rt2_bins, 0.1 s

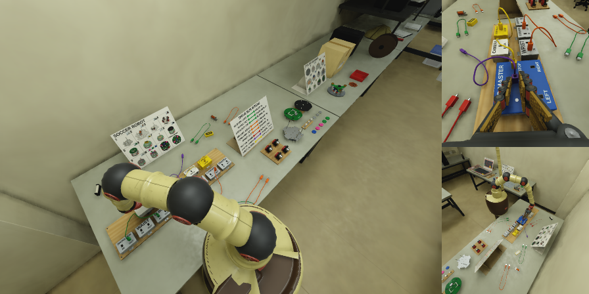R 544 59 77, -4 -79 -61, -100 5 0, 16. Base. Camera 34 145 1083, 44 -42 -79, -69 -72 1

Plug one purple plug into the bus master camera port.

0 128 128 128 128 128 128 198 128 128 128
